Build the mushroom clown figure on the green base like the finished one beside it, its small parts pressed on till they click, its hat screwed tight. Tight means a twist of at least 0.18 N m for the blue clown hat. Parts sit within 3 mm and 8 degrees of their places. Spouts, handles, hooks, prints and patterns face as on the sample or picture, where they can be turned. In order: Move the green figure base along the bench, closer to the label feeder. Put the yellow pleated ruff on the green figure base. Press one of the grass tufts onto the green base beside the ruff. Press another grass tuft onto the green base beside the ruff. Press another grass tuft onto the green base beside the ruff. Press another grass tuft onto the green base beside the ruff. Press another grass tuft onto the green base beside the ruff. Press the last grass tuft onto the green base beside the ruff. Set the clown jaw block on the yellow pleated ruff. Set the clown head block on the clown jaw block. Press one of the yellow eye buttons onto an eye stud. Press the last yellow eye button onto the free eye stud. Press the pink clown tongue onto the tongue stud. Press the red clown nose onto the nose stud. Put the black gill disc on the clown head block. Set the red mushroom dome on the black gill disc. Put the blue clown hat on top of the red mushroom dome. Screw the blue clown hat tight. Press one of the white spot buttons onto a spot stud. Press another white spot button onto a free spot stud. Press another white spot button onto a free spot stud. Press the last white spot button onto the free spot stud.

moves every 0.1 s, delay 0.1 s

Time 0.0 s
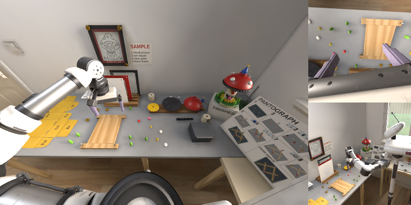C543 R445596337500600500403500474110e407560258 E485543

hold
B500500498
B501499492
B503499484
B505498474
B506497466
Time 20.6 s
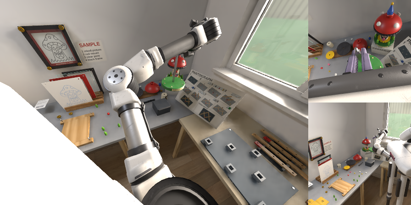C543 R530550404471557576593500536010e474544319 E532543

R450523484
R450523484
R450524483
R450524484
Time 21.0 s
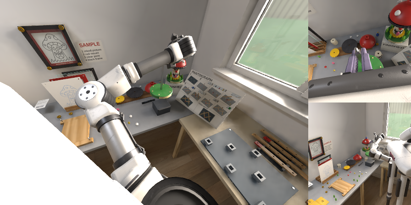C543 R510562399471557577593500536010e455552311 E532543

R450524484
R451525484
R451526484
R452526485
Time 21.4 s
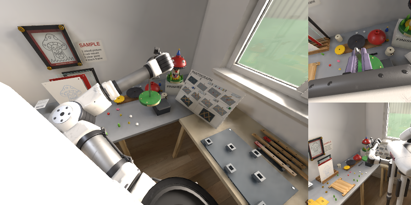C543 R490574394471557577593500536010e439561298 E532543

R452526485
R453528486
R456530487500500500500
R468533491
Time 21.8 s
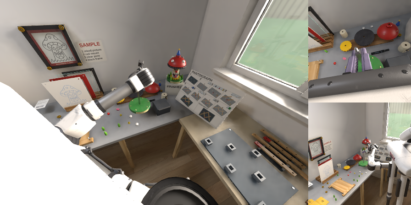C543 R471588390470557577593500536010e428572283 E532543

R484533496
R512527505
R532518511
R540508512
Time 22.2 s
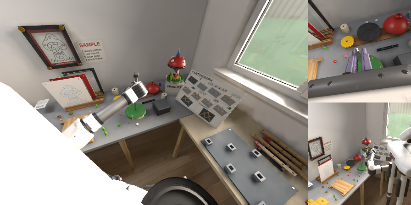C543 R467602391469557576593501536010e425582277 E532543

R531503509
R515498503
hold
hold
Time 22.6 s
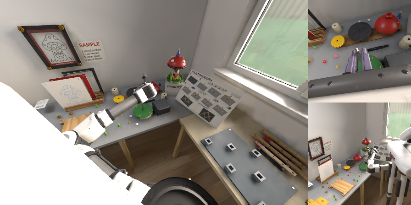C543 R477606394471558577593499536010e429584287 E532543

R501492498
R502493498
R502496498
R501501497
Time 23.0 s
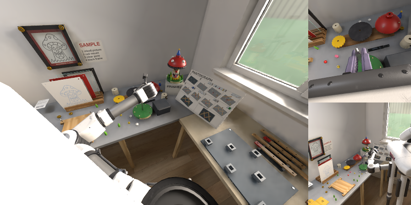C543 R477606394471557576593500536010e430584287 E532543

R500505497
R500506497
R500506497
R501506497
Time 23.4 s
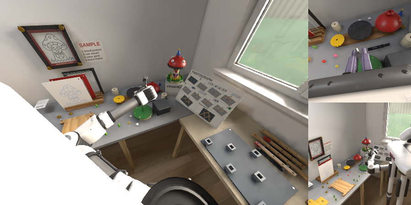C543 R477611394471557577593500536010e430586287 E532543

R501503498
hold
hold
R500501499500500500525
hold
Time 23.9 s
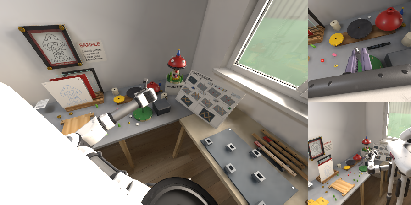C543 R477613394471557577593499536010e430588287 E532543

hold
R501500500
hold
hold
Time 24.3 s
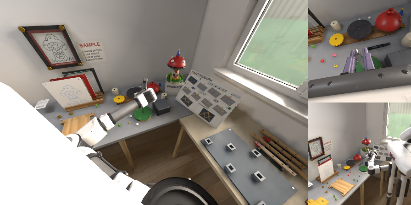C543 R477613395471556577593499536024e430589287 E532543

hold
hold
hold
hold
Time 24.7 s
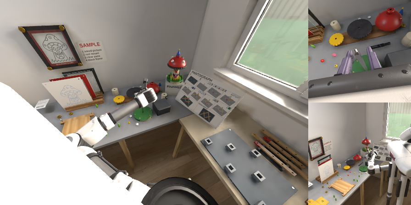C543 R477613395471557577593499536035e430589287 E532543

R501493496
R503484492
R505474488
R505470487
R505467487
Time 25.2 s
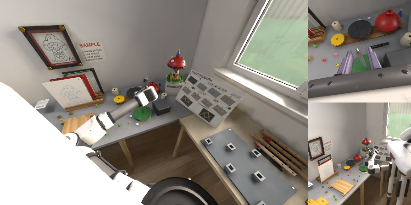C543 R478608392471557577593499536035e429586287 E532543

R504466489
R504470492e499480501
R503478495
R501488497
